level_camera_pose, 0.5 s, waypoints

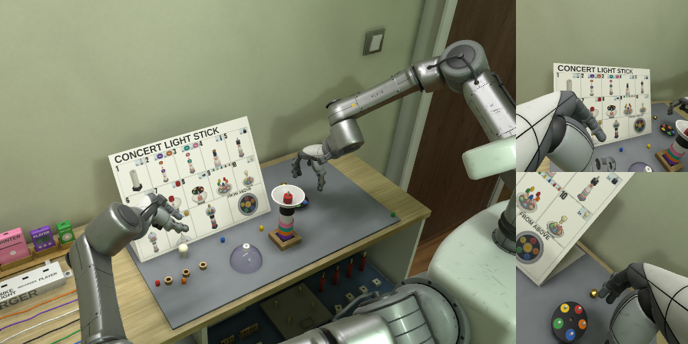R 177 887 1175, 0 100 1, -64 -1 77, 76, tips 11 5 134, 26 97 135, 7 97 136, -11 44 71. L -157 740 815, 62 71 33, 46 0 -89, 13, tips 15 -30 134, 16 -71 135, 7 -47 80, -11 -43 71. Base. Camera 986, 2 59 81, 100 -3 0
R544722544500600501436499577076t500500500i500500500m500500500r500500500 L461685454562571533546500411013t500500500i500500500m500500500r500500500 B500500500

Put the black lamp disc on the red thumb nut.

R544731544500600500432500573076r500500499 Li500501500r500499499
